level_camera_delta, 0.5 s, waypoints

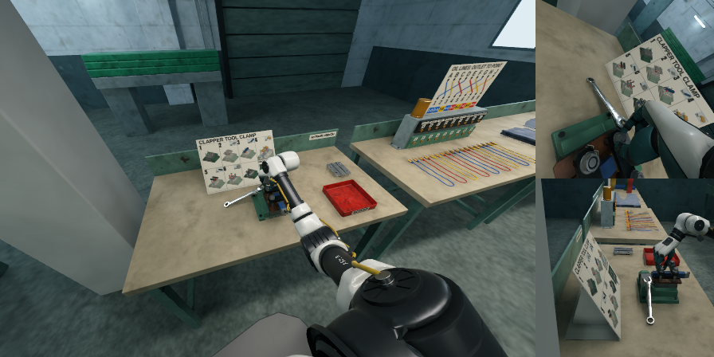R -1 576 618, 9 99 10, -77 0 64, 6, tips 16 32 124, 15 60 126, 7 45 63, -10 41 57, -22 41 52. Base. Camera 1568, 0 65 76, 100 0 0

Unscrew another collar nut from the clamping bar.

R500500500512394497494t500516495i503483494m500500499r499502499l500501499
